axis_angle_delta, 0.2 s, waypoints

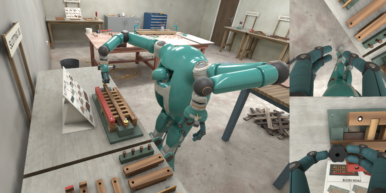R 442 -300 128, 0 0 -100, -3 100 0, 35, tips 0 -28 129, 12 25 131, -12 25 130. L 259 469 213, 0 0 -100, 76 -65 0, 25, tips 0 22 146, 12 -21 147, -12 -21 146. Base. Camera 710 883 721, -40 -76 -51, -90 42 8

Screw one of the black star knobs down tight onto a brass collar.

right position: 0.0 0.7 0.7; rotation: -0.18 -0.19 0.97 0.3; gripper: 4.4; thumb: 0.0 -0.7 0.2; index: 0.0 0.8 0.3; middle: 0.0 0.9 0.4
left position: 0.1 0.0 0.0; rotation: -0.02 0.03 -1.00 0.9; gripper: 2.5; thumb: 0.0 -0.1 -0.1; index: 0.0 0.0 0.0; middle: 0.0 0.0 0.0
base: -0.1 0.0 0.0
